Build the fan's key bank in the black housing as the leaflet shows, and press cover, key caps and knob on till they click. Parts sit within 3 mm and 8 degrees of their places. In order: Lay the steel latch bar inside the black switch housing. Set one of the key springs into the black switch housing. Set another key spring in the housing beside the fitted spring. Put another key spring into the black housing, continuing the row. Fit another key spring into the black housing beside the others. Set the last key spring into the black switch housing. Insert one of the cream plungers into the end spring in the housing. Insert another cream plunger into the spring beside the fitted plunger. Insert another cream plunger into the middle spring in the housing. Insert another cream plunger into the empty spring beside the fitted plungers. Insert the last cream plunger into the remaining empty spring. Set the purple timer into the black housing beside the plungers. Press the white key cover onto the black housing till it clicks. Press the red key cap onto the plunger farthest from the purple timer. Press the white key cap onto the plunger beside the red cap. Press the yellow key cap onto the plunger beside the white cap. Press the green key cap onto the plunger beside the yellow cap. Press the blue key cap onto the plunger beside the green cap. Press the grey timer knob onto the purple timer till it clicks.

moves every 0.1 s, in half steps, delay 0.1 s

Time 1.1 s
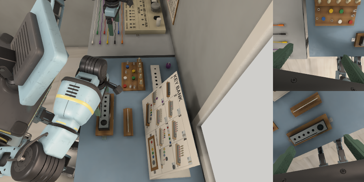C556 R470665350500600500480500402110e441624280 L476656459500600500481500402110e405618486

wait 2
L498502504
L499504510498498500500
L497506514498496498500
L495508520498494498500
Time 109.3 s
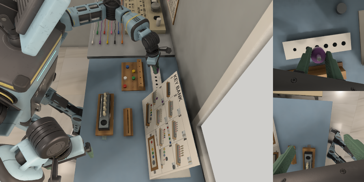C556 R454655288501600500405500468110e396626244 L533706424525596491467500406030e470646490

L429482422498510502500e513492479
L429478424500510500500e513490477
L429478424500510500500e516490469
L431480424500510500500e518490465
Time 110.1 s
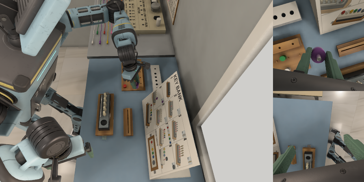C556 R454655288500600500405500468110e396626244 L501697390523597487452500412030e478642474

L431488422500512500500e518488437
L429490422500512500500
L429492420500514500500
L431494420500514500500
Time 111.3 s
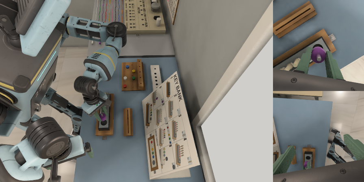C556 R454655288500600500405500468110e396626244 L464704348520596482432500427030e481646431

L500544500
L500524502
L500508502
hold
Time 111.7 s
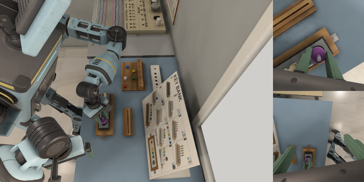C556 R454655288500600500405500468110e396626244 L464711348520596482432501427030e481650431

hold
L498502500
L498504498
L498508498
L500510500
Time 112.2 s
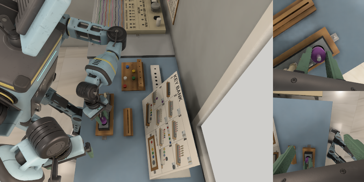C556 R454655288500600500405500468110e396626244 L464711348520596482432501427030e480650431

L500514500
L500514500
L500510500
hold
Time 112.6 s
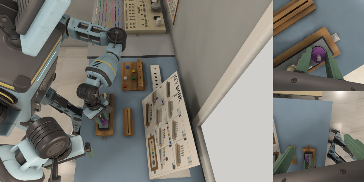C556 R454655288500600500405500468110e396626244 L464714348520596482432501427030e480652431

hold
hold
L500502502
L500506500500500500512
Le500496498
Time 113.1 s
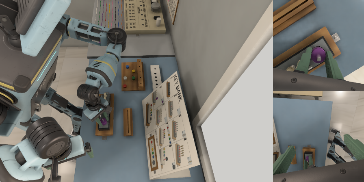C556 R454655288500600500405500468110e396626244 L464715348520596482432500427033e480652431

hold
hold
L500498500
L500480500
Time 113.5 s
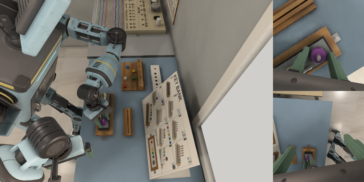C556 R454655288500600500405500468110e396626244 L464715348520596482432501427042e480652431

L500458500
L500444502500498502500
L502440504500492502525
L511440511498482504500
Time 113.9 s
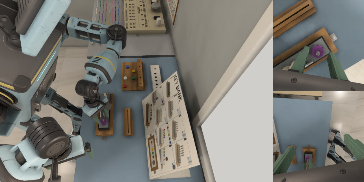C556 R454655288500600500405500468110e396626244 L464704349520596482434500425042e481646431

L519442521496472508500e506468526
L530450534496466508500
L539460542496464508500
L543472548496462508500
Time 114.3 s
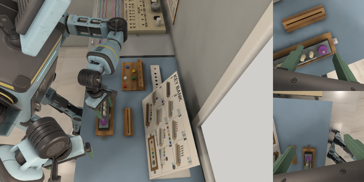C556 R454655288500600500405500468110e396626244 L470693356518597484454494411067e482641439

L545480549498464508500
L547486553498464508500
L549492551496464506500
L547498551498464506500
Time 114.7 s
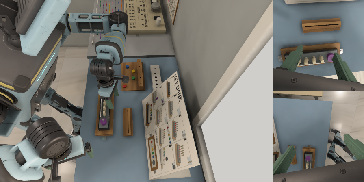C556 R454655288500600500405500468110e396626244 L481690367517598487481490402067e482641451

L547502551498462508500
L545506549498462506500e495502546
L545510549498464506500e493502547
L545512549498464506500e492506541
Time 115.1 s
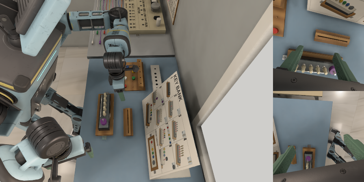C556 R454655288500600500405500468110e396626244 L491691378514598490510488401067e481642461

L543516548498464506500e492510539
L543518546498464506500
L543520546498464506500
L541520546498464506500
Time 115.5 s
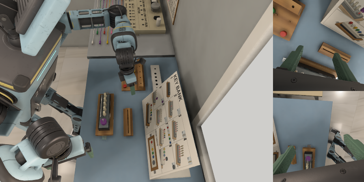C556 R454655288500600500405500468110e396626244 L501695388512599492538488408067e479644469

L539522544498464504500
L539522542500462504500
L539524542500462506500
L539522542498464506500
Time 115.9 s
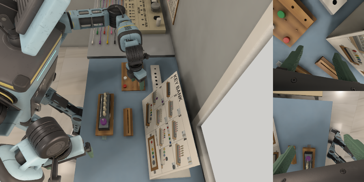C556 R454655288500600500405500468110e396626244 L509699398510599494563490423067e478647474

L539524542498464504500
L539524542500464504500e495504514
L537522542500464504500e497502510
L539520542500462504500e496506508
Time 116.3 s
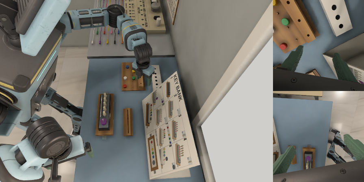C556 R454655288500600500405500468110e396626244 L518705407507600496582492443067e476649478

L538522540500462504500e496508506
L536522540500464506500
L536520540500464504500
L536520540500464504500
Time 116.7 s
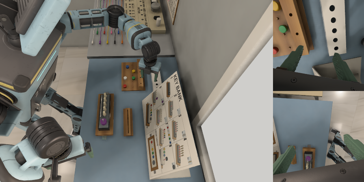C556 R454655288500600500405500468110e396626244 L526709416504600498595495469067e476651479

L536520540500464504500
L534520540502464504500
L532518536502466504500
L528514528502472502500
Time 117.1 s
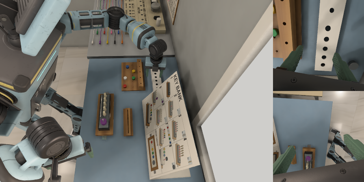C556 R454655288500600500405500468110e396626244 L534714425501600499600499496067e476653477

L521510521502480502500
L511506513500490500500
hold
L500500500500500500500
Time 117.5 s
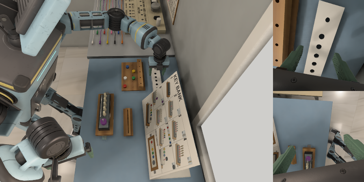C556 R454655288500600500405500468110e396626244 L537715428501600500600499505067e476654477

hold
hold
L502512498500502500500
L506526498
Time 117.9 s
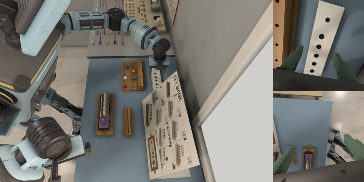C556 R454655288500600500405500468110e396626244 L537716428500600500600500505067e476654476

L506534500500502500500
L502532500
L500530500e500506496
L500528502
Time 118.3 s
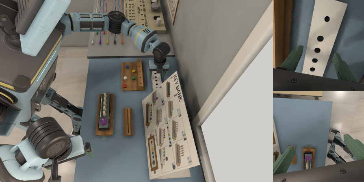C556 R454655288500600500405500468110e396626244 L538723428500600500600500504067e476657474

L502520500
L500514500
L500506500
hold
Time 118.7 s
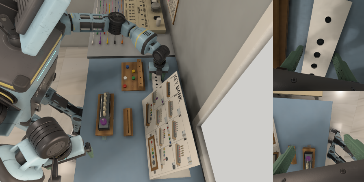C556 R454655288500600500405500468110e396626244 L538726428500600500600500504067e476658474

hold
L500500500500500500460
L500500500500500500460
L500500500500500500460
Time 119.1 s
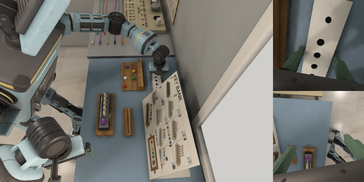C556 R454655288500600500405500468110e396626244 L538727428500600500600500504055e476658474

L500500500500500500490
L500500500500500500490
L500500500500500500490
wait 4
L500482500500506500500
L498464498500512500500
L492452492500522500500
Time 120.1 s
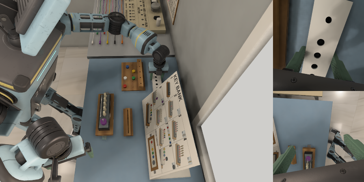C556 R454655288500600500405500468110e396626244 L538724428500600500600500500054e476657475

L483450487500532500500
L477452483500536500500
L471456478500538500500
L464464474500538500500
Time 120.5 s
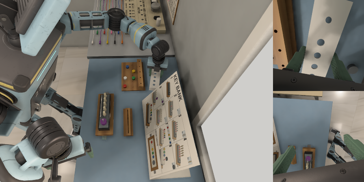C556 R454655288500600500405500468110e396626244 L534714425501600500597499477054e476653477

L462468472500538500500e499480510
L462474470500538500500
L464478470500536500500
L464482470498536502500
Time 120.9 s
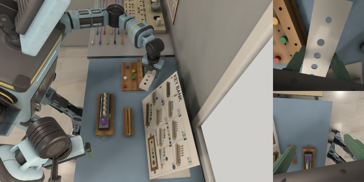C556 R454655288500600500405500468110e396626244 L525707418501600500586499449054e476649479

L462482470498538502500
L464484470500538500500
L466488470500538500500
L466490470500536500500
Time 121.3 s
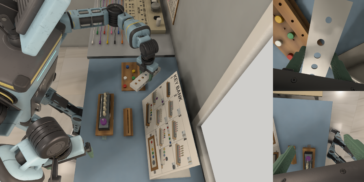C556 R454655288500600500405500468110e396626244 L517703412501600499568499427054e476649478

L466490472500536500500e504490494
L468490472500538500500
L468492472500538500500
L468494474500536500500
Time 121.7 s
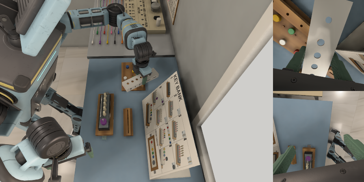C556 R454655288500600500405500468110e396626244 L510701405501600499545499411054e477647476

L470494474500536500500
L472494474500538500500
L472496474500538500500
L472498474500536500500
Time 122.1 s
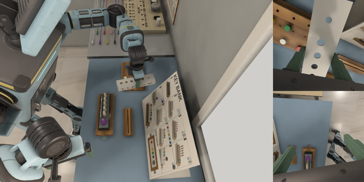C556 R454655288500600500405500468110e396626244 L504700400501600499517499402054e478647473

L474498473500536500500e505494484
L474498473500538500500e505492484
L474498473500538500500
L474500475500536500500
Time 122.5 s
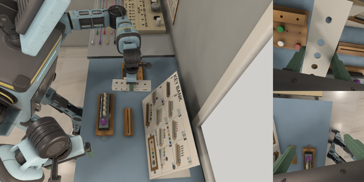C556 R454655288500600500405500468110e396626244 L498700394501600499489499401054e479646469

L476500475500536500500
L476500475500538500500
L478500475500538500500
L478502475500536500500
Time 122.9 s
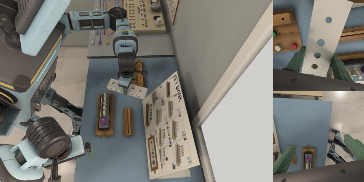C556 R454655288500600500405500468110e396626244 L492700388501600499461500408054e480647465

L478502475500536500500
L478502475500538500500e505494480
L478500475500538500500
L478500475500538500500
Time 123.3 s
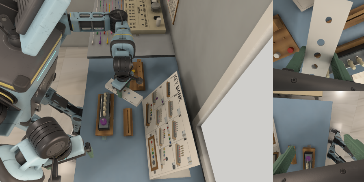C556 R454655288500600500405500468110e396626244 L488700383501600499436500423054e481646460

L480502475500538500500
L481504477500536500500
L481502477500536500500
L480502475500536500500
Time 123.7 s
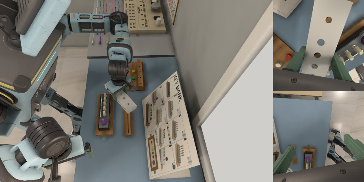C556 R454655288500600500405500468110e396626244 L483701377501600499417500444054e482647455

L480502475500538500500
L483502477500538500500
L483502477500536500500e500494474
L483502477500536500500e500492474
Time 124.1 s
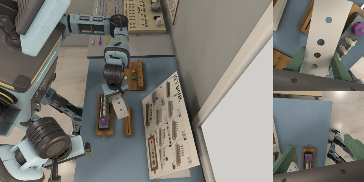C556 R454655288500600500405500468110e396626244 L479701373501600499406501467054e482647451

L483502477500534500500
L487504481500528500500
L491502487500520500500
L496500494500510500500
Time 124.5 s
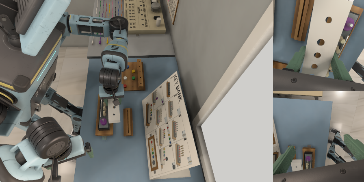C556 R454655288500600500405500468110e396626244 L476702367501600500400501494054e482647445

hold
hold
L480502499
L460504498
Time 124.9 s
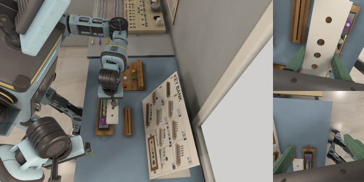C556 R454655288500600500405500468110e396626244 L475702367501600500400501496054e482647445

L450506497500502500500
L452508499
L466514500
L480520499
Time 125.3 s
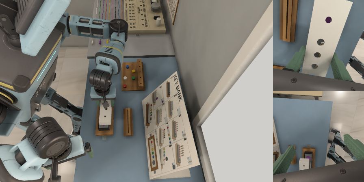C556 R454655288500600500405500468110e396626244 L465704367501600499400501497054e482649443

L490526499
L498526500
L502520500
L500514500
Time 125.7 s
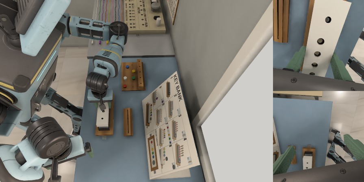C556 R454655288500600500405500468110e396626244 L463709367501600499400501497054e482652443

L500514500
L500514500
L500508500
hold
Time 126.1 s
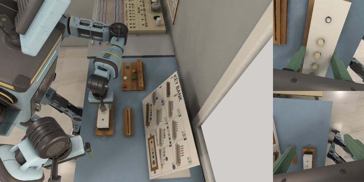C556 R454655288500600500405500468110e396626244 L463712367501600499400501497054e481654443

hold
L500508498
L500518498e500502500
L500526500
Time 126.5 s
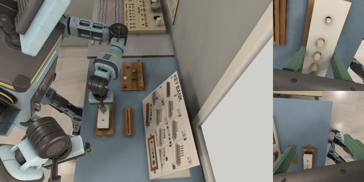C556 R454655288500600500405500468110e396626244 L463714366501600499400501497054e481654442

L500526500
L500536500
L500544500
L500540500
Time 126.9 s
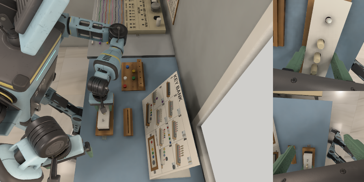C556 R453655288501600500405500468110e396626244 L463716366501600499400501497055e481655443

hold
L500530500
hold
L500528500
L500516500
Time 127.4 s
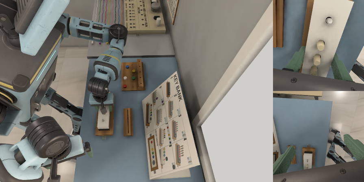C556 R453655288500600500405500468110e396626244 L463716366501600499400501497055e481655442

L500506500500500500513
L500504500
hold
hold
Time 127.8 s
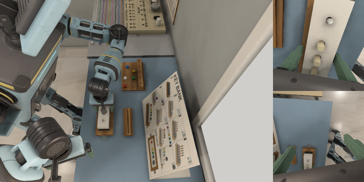C556 R454655288500600500405500468110e396626244 L463717366501600499400501497068e481656443

L500496500
L500474500
L500456500
L500466502
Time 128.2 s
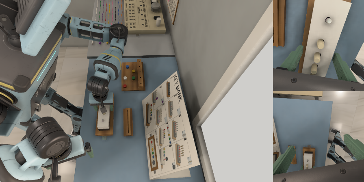C556 R454655288500600500405500468110e396626244 L463712366501600499400501497068e481653443

L500486500
hold
hold
L500502500500500500460
hold
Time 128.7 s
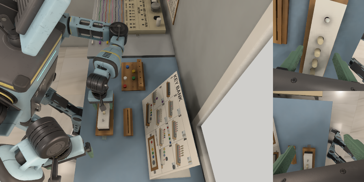C556 R454655288500600500405500468110e396626244 L463710366501600499400501497068e482652443

hold
hold
hold
hold
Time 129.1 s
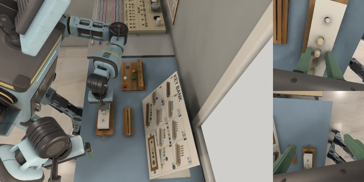C556 R454655288500600500405500468110e396626244 L463710366501600499400501497028e482652443

hold
L500512500
L500524500
L500530500
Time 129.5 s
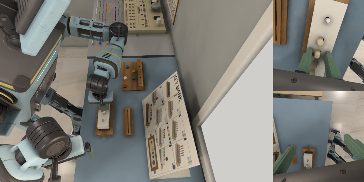C556 R454655288501600500405500468110e396626244 L463711366501600499400501497028e481653443

L500540500
L500544500
hold
L504502498500500500500
